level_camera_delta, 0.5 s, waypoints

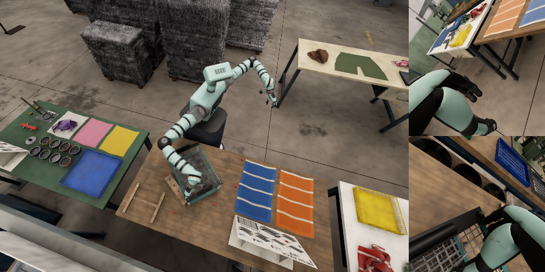R -63 1163 270, 14 98 17, -65 22 -73, 53, tips 13 -2 105, 9 92 101, 5 37 62. L 598 1073 999, 0 100 0, -69 0 73, 40, tips 13 -13 105, 18 -66 105, 4 -65 105. Base. Camera 2125, 2 85 53, 100 -2 0

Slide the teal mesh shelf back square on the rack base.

R537500504500491499484t500500500i508475506m500500500 L502501500500500500501t500501500i500500500m500500500 B500500500
